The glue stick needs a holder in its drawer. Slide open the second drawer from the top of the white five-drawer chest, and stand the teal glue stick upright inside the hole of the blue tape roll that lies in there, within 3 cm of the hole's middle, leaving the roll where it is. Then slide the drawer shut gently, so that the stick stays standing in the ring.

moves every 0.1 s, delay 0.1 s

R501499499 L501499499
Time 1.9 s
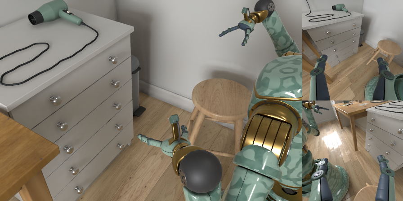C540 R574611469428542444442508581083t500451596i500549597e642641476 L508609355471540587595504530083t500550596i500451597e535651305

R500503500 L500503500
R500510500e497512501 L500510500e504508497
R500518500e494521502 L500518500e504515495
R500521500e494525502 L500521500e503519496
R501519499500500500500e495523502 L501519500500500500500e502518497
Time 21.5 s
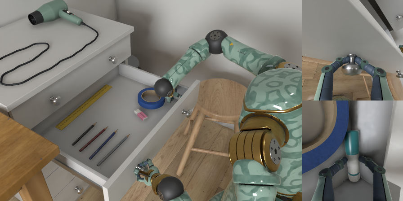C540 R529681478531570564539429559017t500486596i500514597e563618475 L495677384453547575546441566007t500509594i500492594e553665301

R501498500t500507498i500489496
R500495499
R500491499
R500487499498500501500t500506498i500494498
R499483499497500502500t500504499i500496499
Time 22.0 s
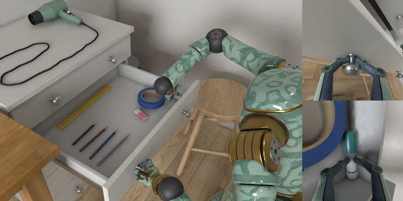C540 R528677477531571563539430560001t500492595i500505594e564616475 L495677384453547575546441566007t500509594i500492594e553665301

R499481499496500502500t500503499
R498482498495500503500i500497500e504488501
R497485497495500503500t500501502i500501503
R498492498i500501503
Ri500499502
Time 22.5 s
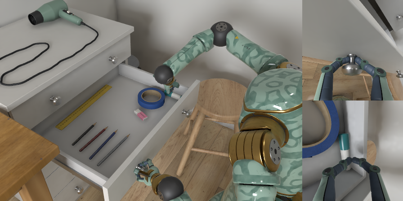C540 R527670476528577558542436565000t500494596i500504595e567611476 L495677384453547575546441566007t500509594i500491594e553665301

Rt500504501i500497501
R501499500t500504499i500495498 L501499500500500500500
Rt500508496i500490495
Rt500508496i500489495
hold
hold
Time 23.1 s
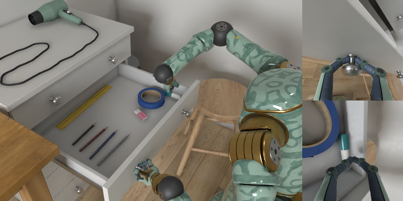C540 R527669476528577558542436565000t500497596i500503597e567610476 L495677384453547575546441566006t500509594i500492594e553666301

R503504500499501500500t500506497i500490495
R505509499499502499500t500502498i500495497
R505511499499502498500t500493499i500506499
R505511499498502498500t500486500i500514500
R505511499498502498500t500487500i500515500
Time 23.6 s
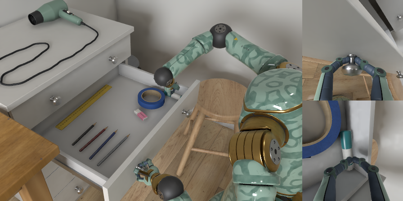C540 R528673476531577555542437565001t500493596i500505596e566612477 L495677384453547575546441566006t500509594i500492594e553666301

R505511499i500511501
R505510499499501499500
R504509500499501499500i500502500
R503508501
R502506500
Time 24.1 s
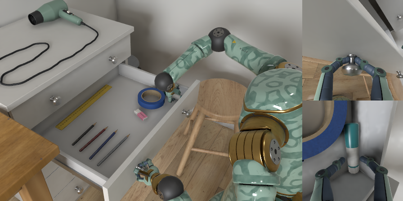C540 R530680475534578553542437565025t500482596i500518597e566617477 L495677384453547575546441566006t500509594i500492594e553666301

R500503499498501501500
R499500497497501502500
R498498496496500503500i500499500
R497497495495499503500i500498500
R497498494495500503500
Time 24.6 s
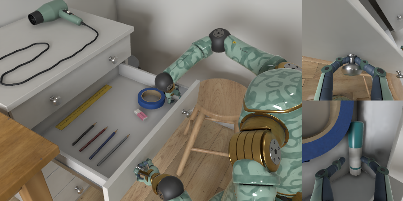C540 R529680474531582548545443569026t500482596i500519597e567617478 L495677384453547575546441566006t500509594i500492594e553666301

R497498494495500503500i500498500
R498499494495500503500
R498499495495500503500
R498500496496500503500i500497500
R499500496497500503500i500496499
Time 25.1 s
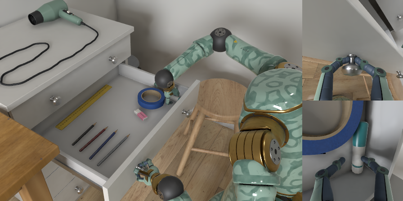C540 R527680471527587541547451573027t500482596i500520597e568617479 L495677384453547575546441566006t500509594i500492594e553666301

R500496498
R501493500499500500500i500493499e501495500
R501493503i500497500e501495500
R501495504i500501500e501496500
R502497503e500500500
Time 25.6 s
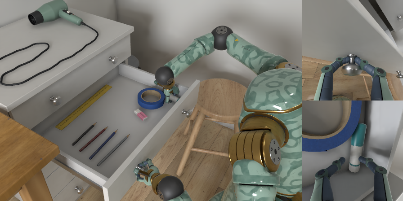C540 R527678471526588539548453574023t500482596i500516597e569615479 L495677384453547575546441566006t500509594i500492594e553666301

hold
hold
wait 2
R501499501499502501500t500498500i500502500
R501500502498504502500
R500500503497506503500
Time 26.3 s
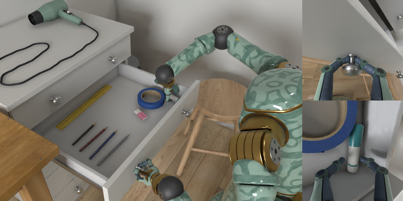C540 R527678472526589537551455573027t500480596i500519597e570616480 L495677384453547575546441566006t500509594i500492594e553666301

R500500503496507503500i500501500
R501500504496507503500
R501500504496508503500
R501500503497507503500
R502500503497505503500
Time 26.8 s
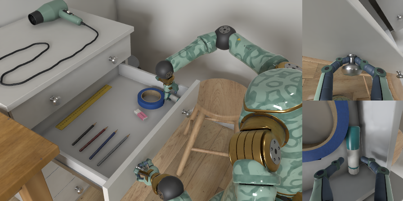C540 R527678473525593527563463568029t500480596i500519597e573617482 L495677384453547575546441566006t500509594i500492594e553666301

R502503503498503502500
R503507503499502500500
R503508502500501500500
R503507502
R502504501
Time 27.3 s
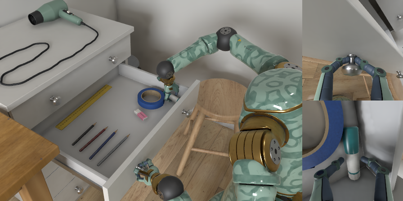C540 R528681475525594525566465567029t500480596i500519597e574619483 L495677384453547575546441566006t500509594i500492594e553666301

hold
hold
Rt500504501i500495500
hold
Rt500504500
Rt500501500i500499500
